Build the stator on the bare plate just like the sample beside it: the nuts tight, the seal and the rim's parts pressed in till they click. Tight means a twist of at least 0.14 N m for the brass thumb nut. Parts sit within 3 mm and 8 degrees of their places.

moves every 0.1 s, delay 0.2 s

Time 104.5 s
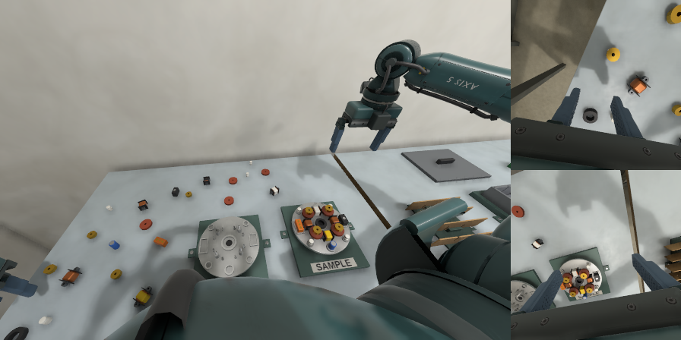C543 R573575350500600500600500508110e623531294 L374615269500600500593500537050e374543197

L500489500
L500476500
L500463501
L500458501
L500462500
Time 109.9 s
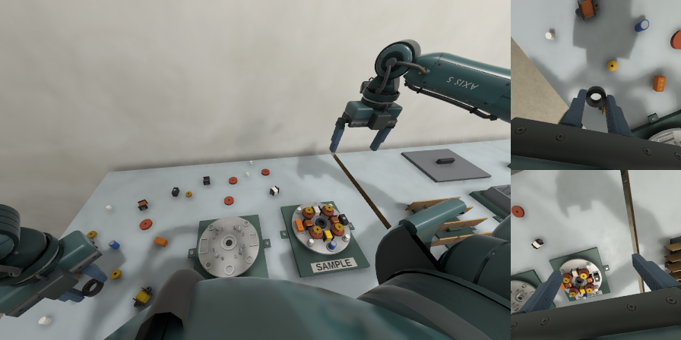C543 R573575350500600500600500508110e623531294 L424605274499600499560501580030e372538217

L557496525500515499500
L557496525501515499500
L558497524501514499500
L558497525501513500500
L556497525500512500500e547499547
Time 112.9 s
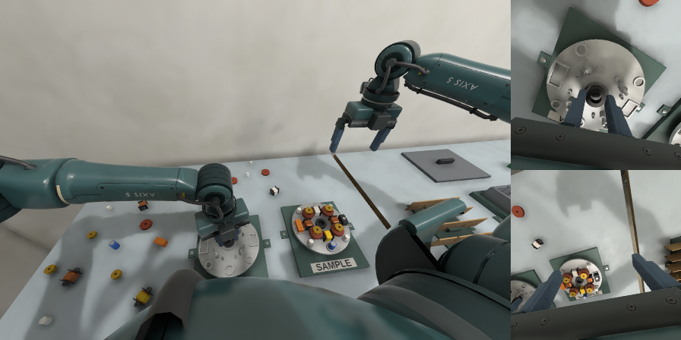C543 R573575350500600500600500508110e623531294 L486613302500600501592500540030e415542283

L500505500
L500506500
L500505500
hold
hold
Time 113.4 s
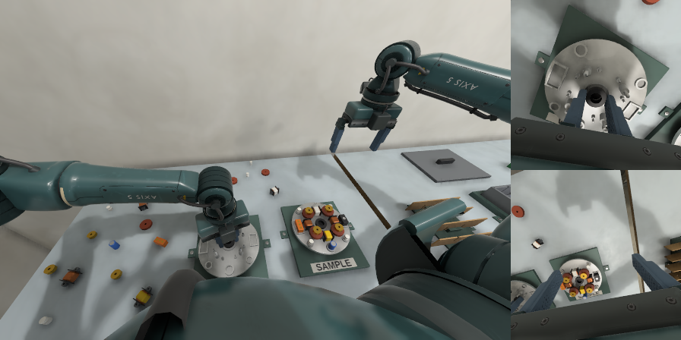C543 R573575350500600500600500508110e623531294 L486615302500600500592500540030e415543283

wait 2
L500504500
L500508500
L500509500
L500510500
L500506500
L500501500
L500500500
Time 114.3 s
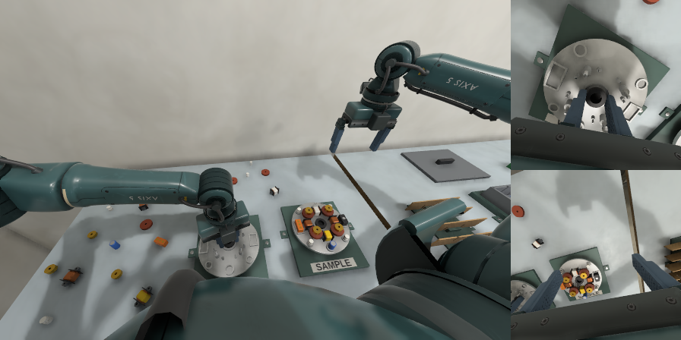C543 R573575350500600500600500508110e623531294 L486616302500600501592500540030e416543283

hold
hold
L500500500500500500510
L500500500500500500508
hold
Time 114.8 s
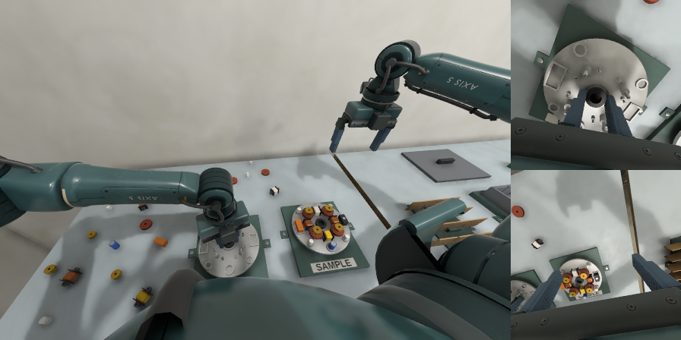C543 R573575350500600500600500508110e623531294 L486616302500600501592500540030e416543283

hold
L500497500
L500493500
L500486500
L501478500
L492477504500500500504
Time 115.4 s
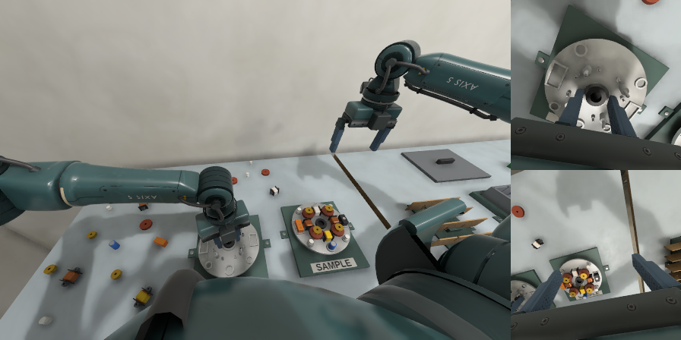C543 R573575350500600500600500508110e623531294 L486614302500600501592500540038e415542283

L477482511
L462489517500499500500
L452497522500498500500
L447502524500498500500
L446505524500498500500
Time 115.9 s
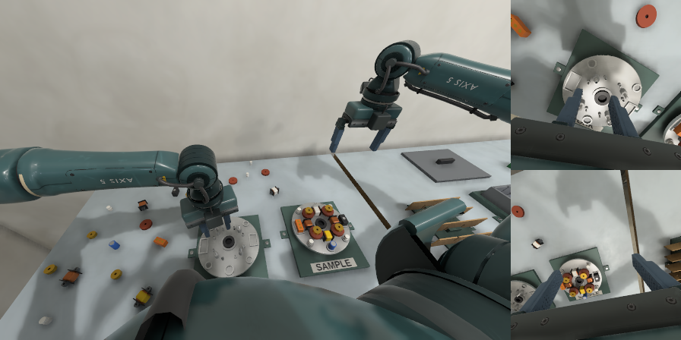C543 R573575350500600500600500508110e623531294 L477605306500600501591499541042e408537279

L445506524500498501500
L445507524500497501500
L446507524
L446506525500498500500
L446506525500498500500
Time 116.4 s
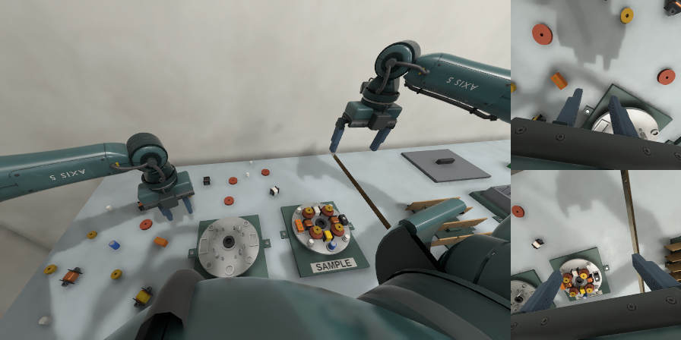C543 R573575350500600500600500508110e623531294 L448607318500600501590500545042e394539267

L446507525500498501500
L449509523500498501500
L453511521500498500500
L463513517
L476514511501499501500
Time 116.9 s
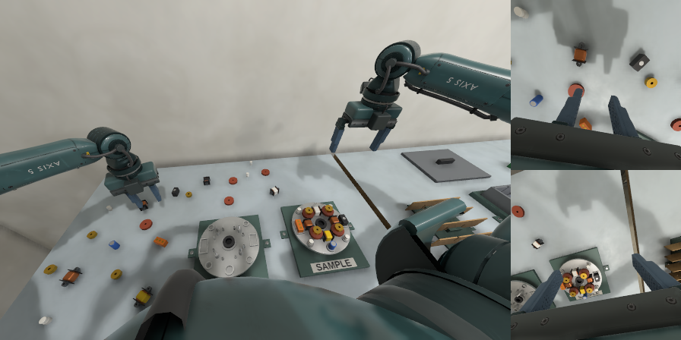C543 R573575350500600500600500508110e623531294 L419611331500600500588500548042e390542263

L488512506
L495506503
L499501501
hold
hold
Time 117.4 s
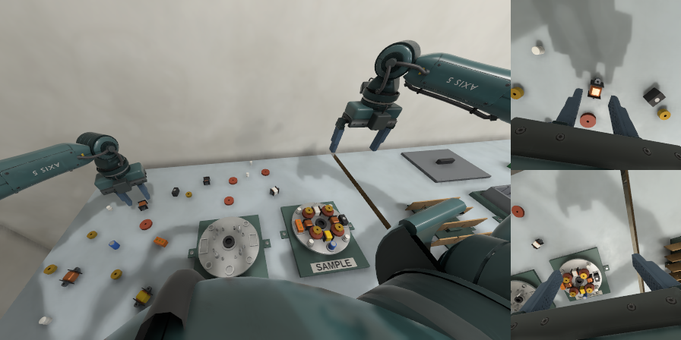C543 R573575350500600500600500508110e623531294 L407616336500600500587500549042e392546264

hold
hold
L501499500
hold
L501500500
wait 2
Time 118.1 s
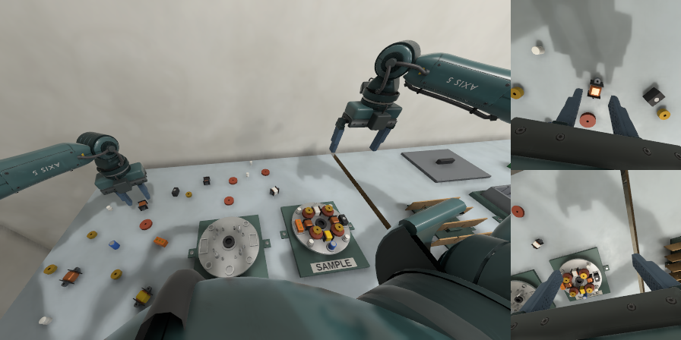C543 R573575350500600500600500508110e623531294 L407616336500600500587500549042e392546264

L499504500
L498508501499501500500
L499512501e504501504
L500513500500500500490e502503502
L499510500
L499508500
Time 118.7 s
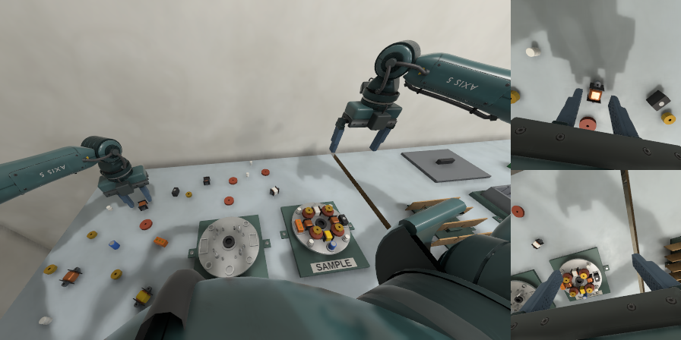C543 R573575350500600500600500508110e623531294 L407620336500600500587500548042e393547265

L500504501
hold
hold
L500500500500500500484
hold
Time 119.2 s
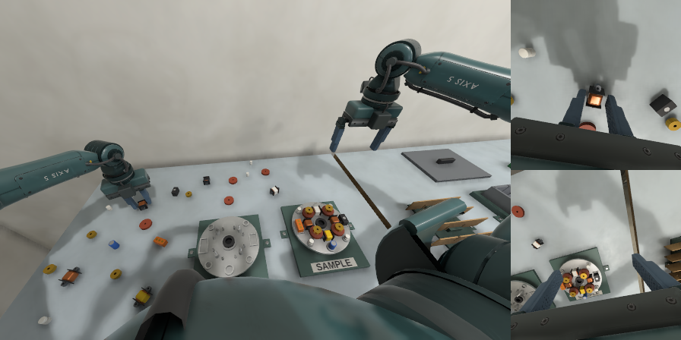C543 R573574350500600500600500508110e623531294 L407623336500600500587500549032e393548266

hold
hold
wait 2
L500496500
L500491500
L499483500
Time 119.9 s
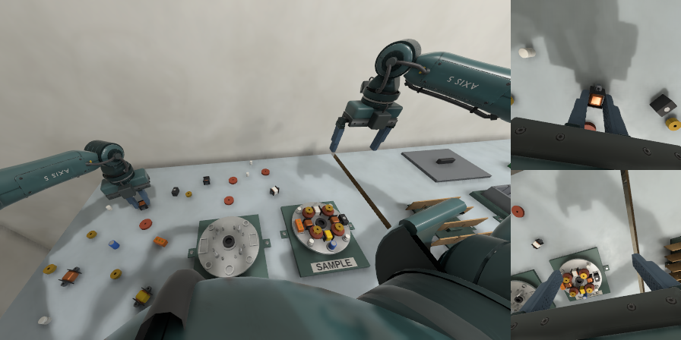C543 R573574350500600500600500508110e623531294 L407623336500600500587500549023e393548266

L501477499
L510472494499502500500
L522470489500503500500
L536474481500505500500
L546482475499507499500
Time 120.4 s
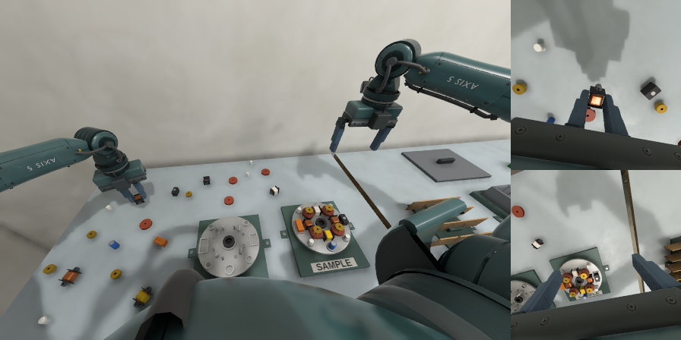C543 R573574350500600500600500508110e623531294 L408613335500600500588500548023e391543264

L551488472499508499500
L553492471500508500500
L553494472500509500500e506491506
L553495472499510499500
L553494471499509499500
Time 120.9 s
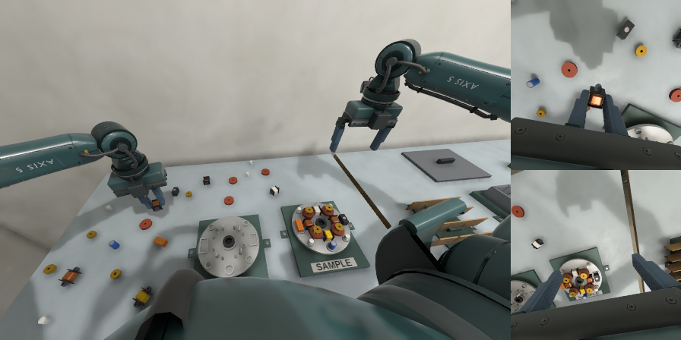C543 R573574350500600500600500508110e623531294 L435603321499600500594500535023e390537262

L553494471500509500500
L553496471500508500500
L551499473499507500500
L544505477499506499500
L535511481500504499500
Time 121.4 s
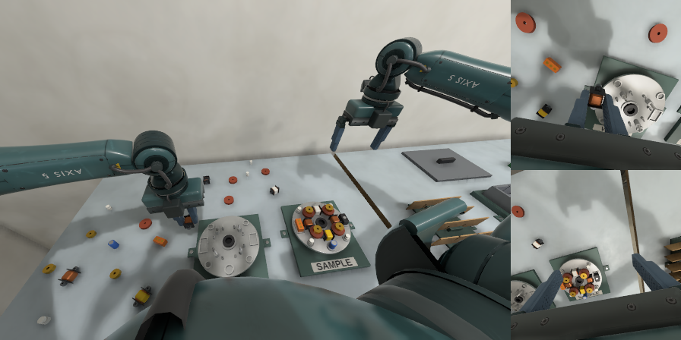C543 R573574350500600500600500508110e623531294 L463600306499600500598501520023e398534270

L519516489
L506518496500501500500
L500516500
L500510501
L500505500
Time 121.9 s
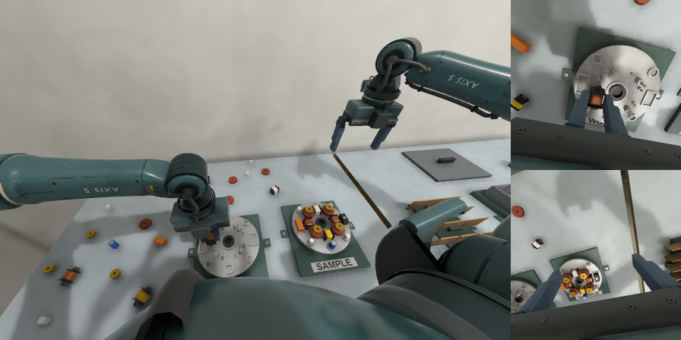C543 R573574350500600500600500508110e623531294 L476606300500600500599500514023e406537277

hold
hold
hold
L500501501
L500504502
L500507501
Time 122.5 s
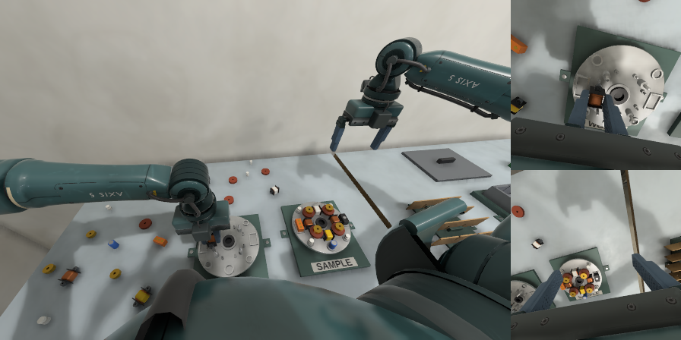C543 R573574350500600500600500508110e623531294 L476609300500600500599500514023e406539278

L500508500501500499500
hold
hold
hold
L500502500
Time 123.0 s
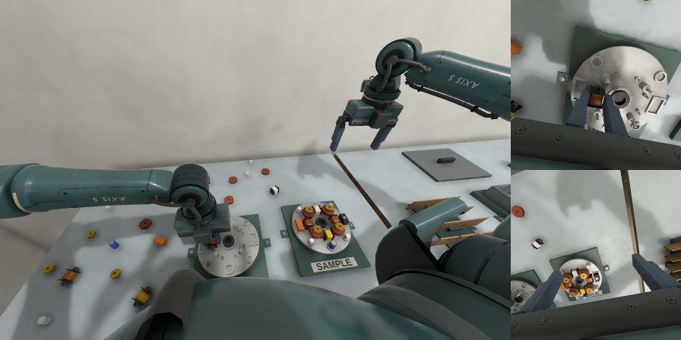C543 R573574350500600500600500508110e623531294 L476612300501600501599499514023e406541278

L500503500
L500503500
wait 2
L500501500500500500510
L500501500500500500507
hold
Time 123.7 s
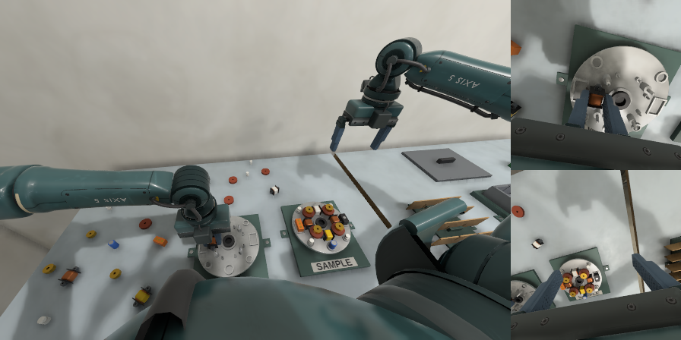C543 R573574350500600500600500508110e623531294 L476613300500600501599499514023e406541278

hold
L500497500
L500493500
L500488501
L500482501
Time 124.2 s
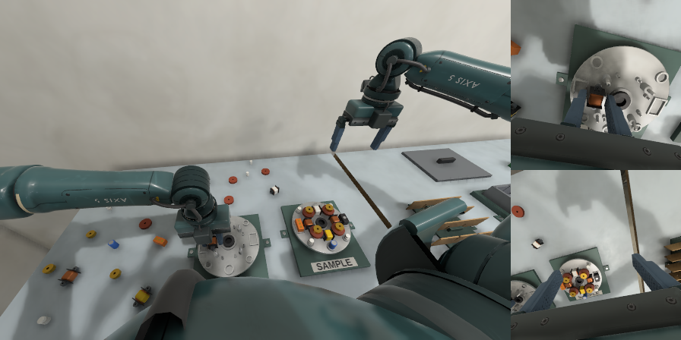C543 R573574350500600500600500508110e623531294 L476613300500600501599499514030e406541278

L492480498500496500512
L479483495500489500500e482486486
L467489494499481500500
L462496493499475500500
L461501492500469500500
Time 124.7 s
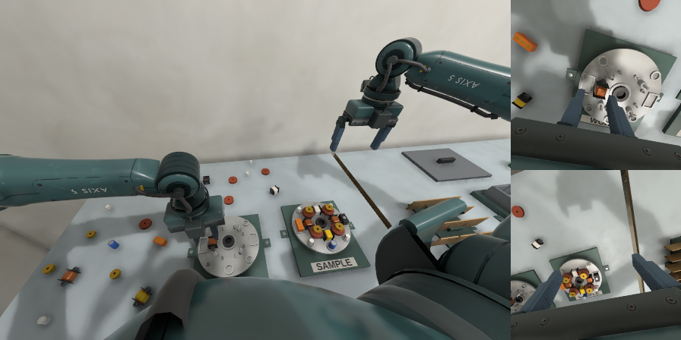C543 R573574350500600500600500508110e623531294 L472605299500600501598499522040e402536274

L460503492500464500500
L460503492499461500500
L460504492499459501500
L461504492500457501500
L461504492500455501500e481500467
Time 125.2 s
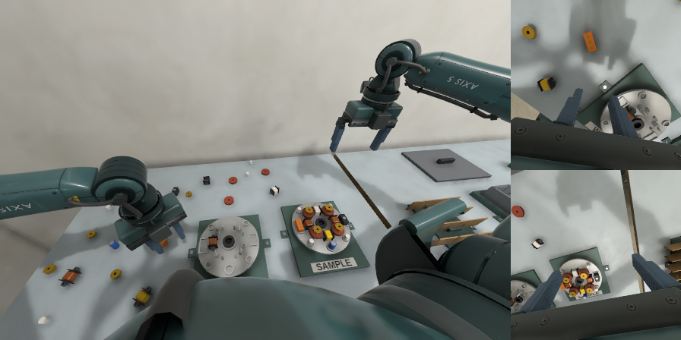C543 R573574350500600500600500508110e623531294 L451605295501600500569499573042e387536258

L460504492500453500500e483500465
L460504493500453500500e485501465
L461505493499453500500
L461504493499454500500
L460505492500455501500
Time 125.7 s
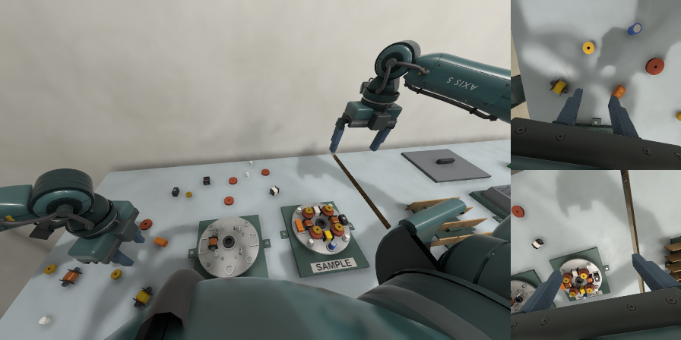C543 R573575350500600500600500508110e623531294 L430607291500600501491499600042e377538239

L460504492500456501500
L461504492500459500500
L461505492500462500500
L461507492500465501500
L461509493500468501500
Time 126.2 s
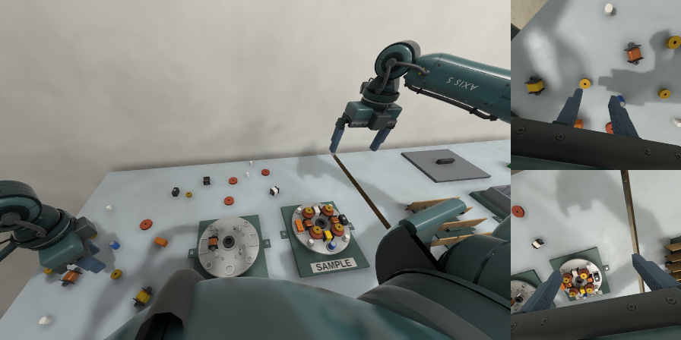C543 R573575350500600500600500508110e623531294 L409610286501600500421500561042e373540222

L467512494500475500500
L476514495500484500500
L486512497500491500500e499500498
hold
hold
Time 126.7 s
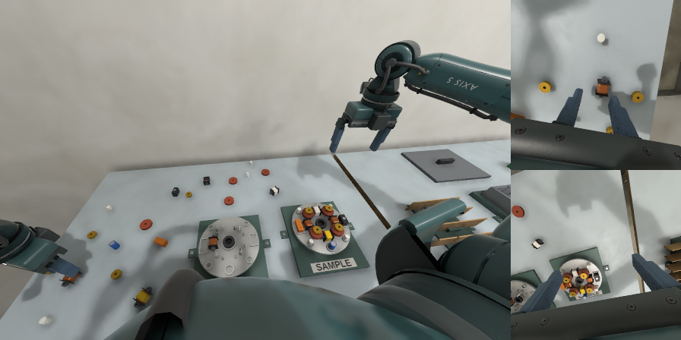C543 R573575350500600500600500508110e623531294 L390615282500600500401500514042e372542212

hold
L500500500
L499502500
L498506499499501501500
L498509499
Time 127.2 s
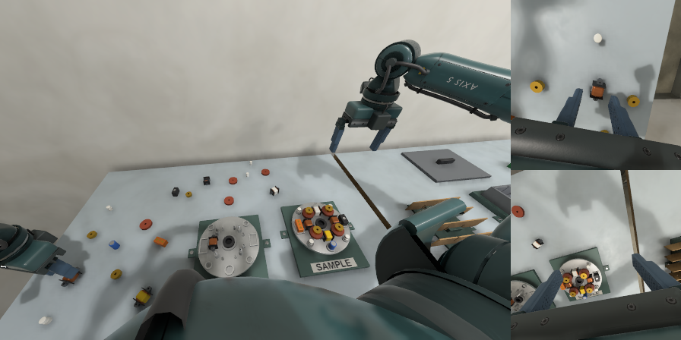C543 R573575350500600500600500508110e623531294 L389617282500600500401500511042e372542212

L499512499
L499512500500500500490
L500509500
L500506500
hold
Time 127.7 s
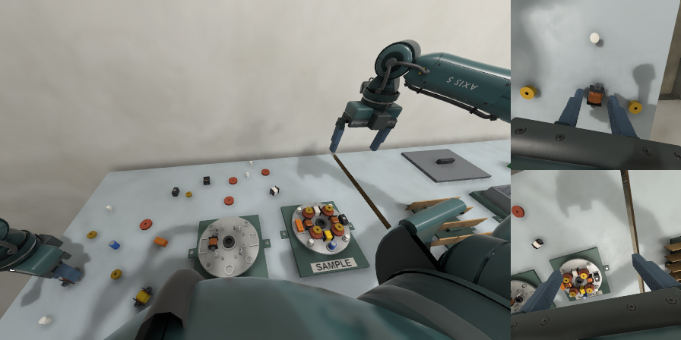C543 R573575350500600500600500508110e623531294 L388622282500600499401500512034e372543213

hold
L500500500500500500484
hold
hold
hold
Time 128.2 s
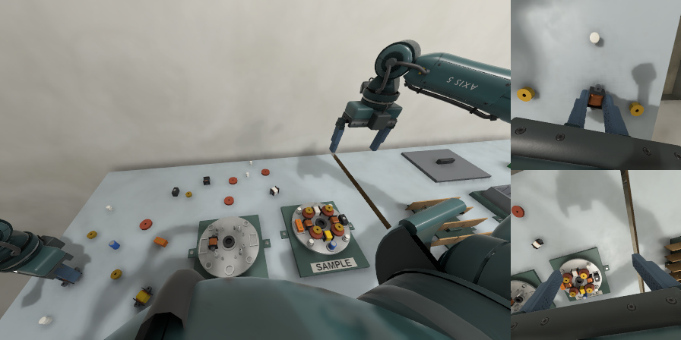C543 R573575350500600500600500508110e623531294 L388623282500600499401500512023e372543214

hold
L500500500500500500504
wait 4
L500496500
L500491500
L500483500
L503477501
L513471503500499500500
L527469505500498500500
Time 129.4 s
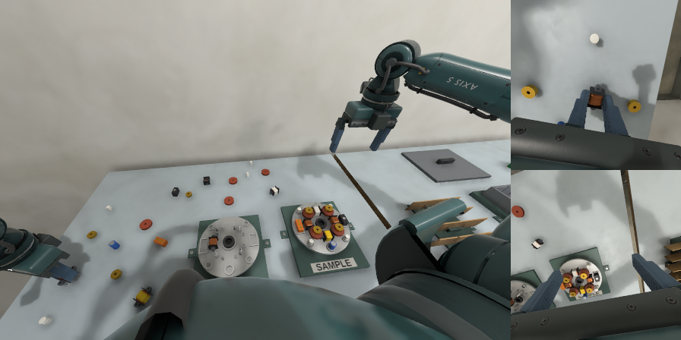C543 R573575350500600500600500508110e623531294 L388619282500600499401500512023e372543212

L543475508500498500500
L555484510500497500500e503491533
L560491511500496500500
L562494511500496500500
L562496511500495499500
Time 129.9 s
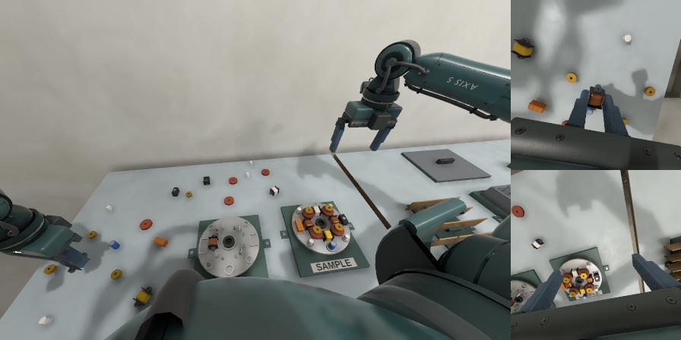C543 R573575350500600500600500508110e623531294 L405606285499600500400499508023e373539220

L562496511500495499500e517495552
L562496512500495499500e523494555
L562496511500495500500e530495556
L563496512501494500500
L562496511501494500500
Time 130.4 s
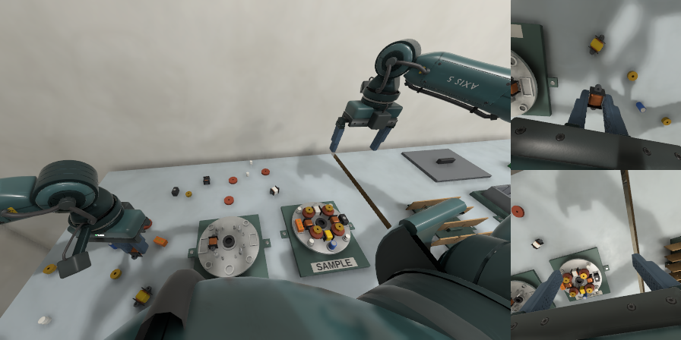C543 R573574350500600500600500508110e623531294 L435603291499600500400499501023e380536247

L562495511500495499500
L562497511500496499500
L561498512501496499500
L560500511501496500500e554500533
L552505509500497500500e549501525
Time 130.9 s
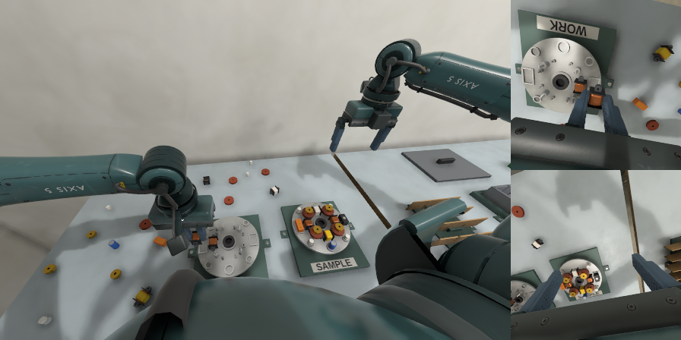C543 R573574350500600500600500508110e623531294 L472601298499600500400499491023e402535274

L541512507500498499500
L523517505
L507519502
L499516500
L499510500
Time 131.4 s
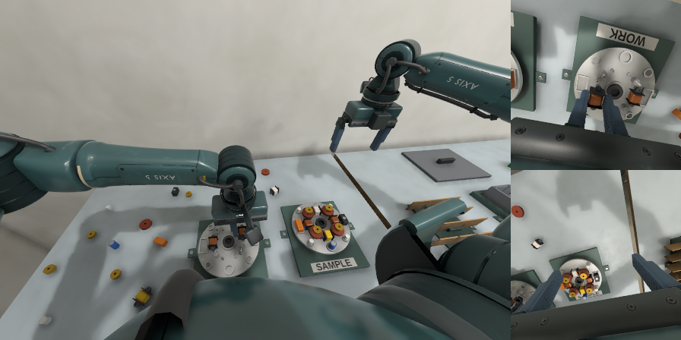C543 R573575350500600500600500508110e623531294 L496605303500600500401500486023e424538286

hold
hold
L500500500
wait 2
L499502501
L498503501
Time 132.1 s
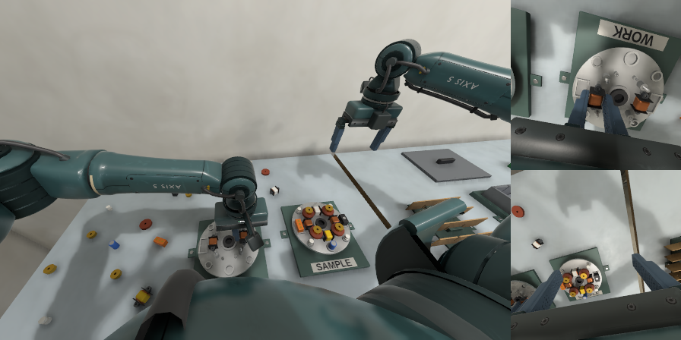C543 R573575350500600500600500508110e623531294 L496610303500600500401500486023e425541287

L498506501501500500500
L500507500
L500505500
L500505500
hold
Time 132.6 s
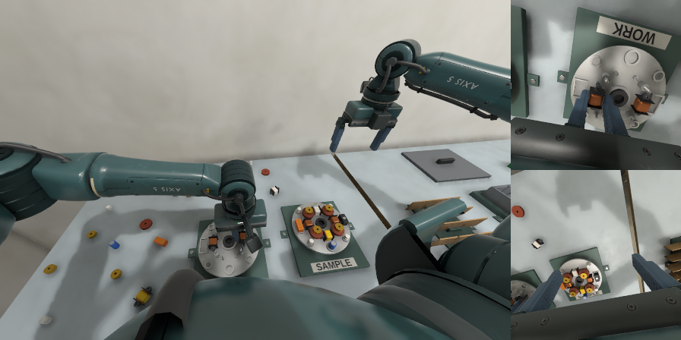C543 R573574350500600500600500508110e623531294 L495612304500600501401500486023e424542287

hold
L501503499
L501502499
hold
hold
L501502499
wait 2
L500501500
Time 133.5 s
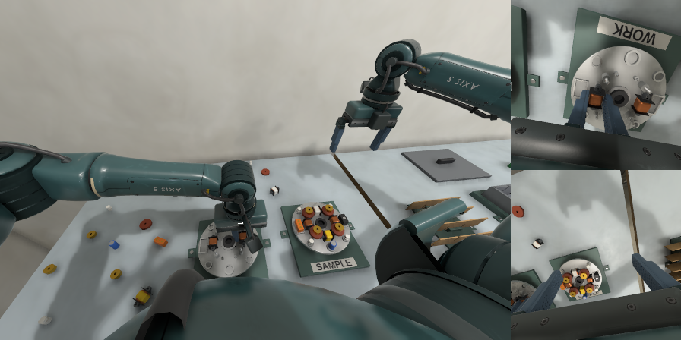C543 R573575350500600500600500508110e623531294 L496612303500600501401500486023e425542287

hold
hold
hold
L500503500
L500505500
hold
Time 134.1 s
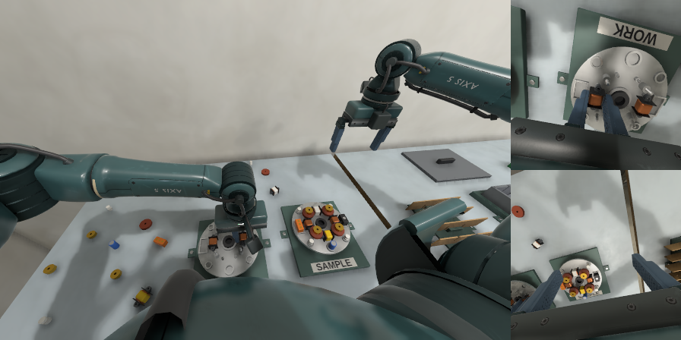C543 R573574350500600500600500508110e623531294 L496613303500600501401500486023e425542287

hold
L500502500500500500510
L499502500500500500507
hold
L500500500
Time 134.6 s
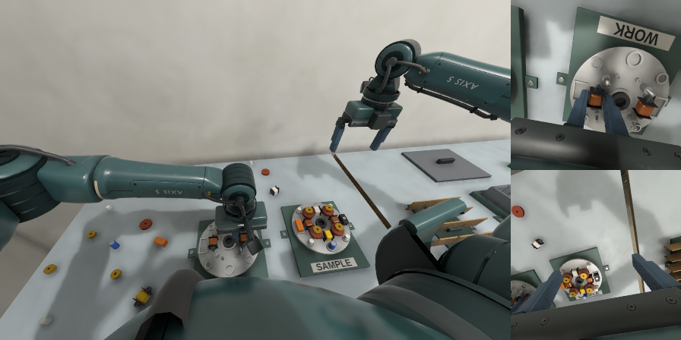C543 R573575350500600500600500508110e623531294 L496614303500600501401500486029e425543287

L500499500
L500496500
L500491500
L500485500
L498479501500501500516
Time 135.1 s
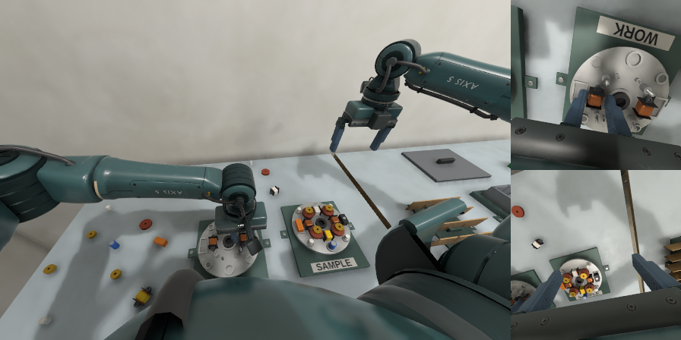C543 R573575350500600500600500508110e623531294 L496613303500600501401500486030e425542287

L489477509500506500500
L477478517500513501500
L465486527500521500500
L457496533500527500500
L453502535499532500500
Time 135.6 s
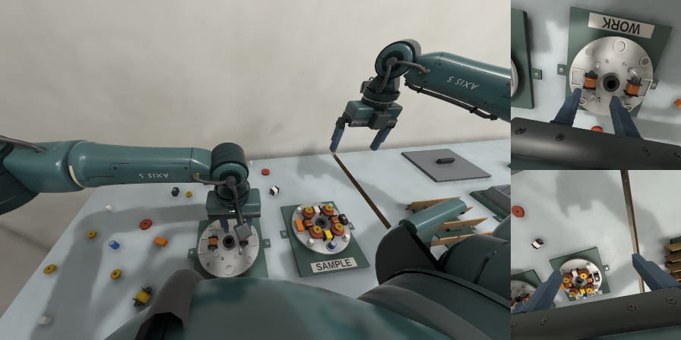C543 R573575350500600500600500508110e623531294 L491603307499600501400500495046e420537285

L452505535499536500500
L452506535500538500500
L452505536501540500500
L453505536501541501500
L453506536500540501500
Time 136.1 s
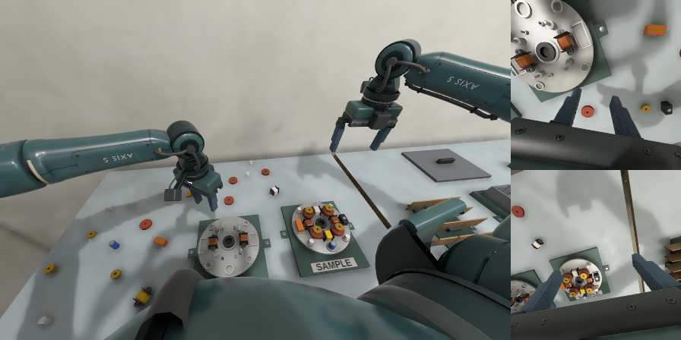C543 R573575350500600500600500508110e623531294 L466603325500600500415500552046e408539278

L453507535500538501500
L453508534500536500500
L458513532500533500500
L465519527501528501500
L478521518501520501500
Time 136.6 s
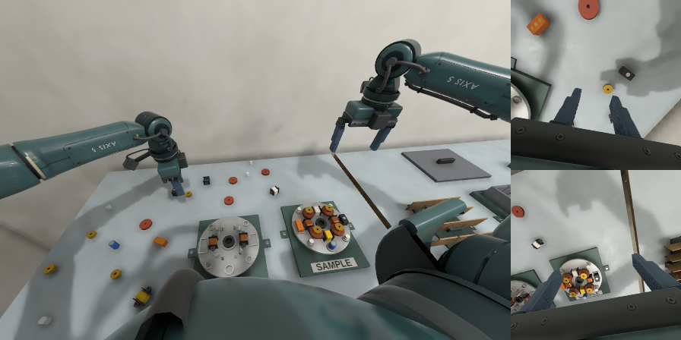C543 R573575350500600500600500508110e623531294 L440607343500600500469500595046e406543277

L489519509501513500500
L497512503
L500504501500502501500
hold
hold
